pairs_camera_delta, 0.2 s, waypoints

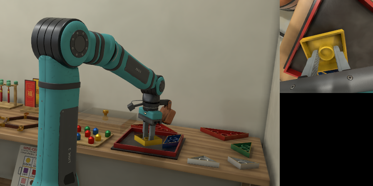R 34 186 1344, -7 98 18, -50 -19 84, 34. Camera 468, 7 -98 -18

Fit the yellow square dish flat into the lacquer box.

position x=-1 y=+7 z=+2 grip=-5
